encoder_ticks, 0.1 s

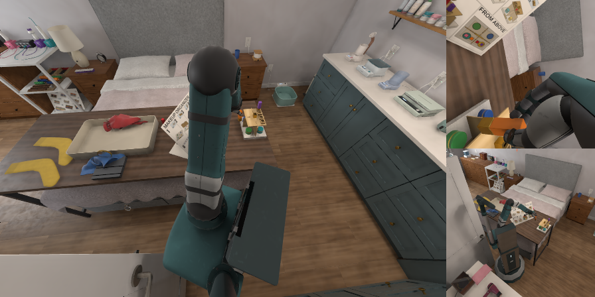R joints 84 21 120 -8 -47, 109 -558 1061, -40 -36 -84, 67 -74 0, 15, tips 14 29 125, 21 58 126, 4 61 126. Torso joints 707. Base. Head -70 55. Camera -34 105 1648, 20 -54 -82, -94 -34 0
2999,2285,3410,1954,1511,15,14,29,125,21,58,126,4,61,126,707,0,0,2048,1252,2673

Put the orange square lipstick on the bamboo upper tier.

3000,2285,3410,1954,1510,0,15,38,122,21,52,123,4,59,125,707,26,-1,1997,1253,2673
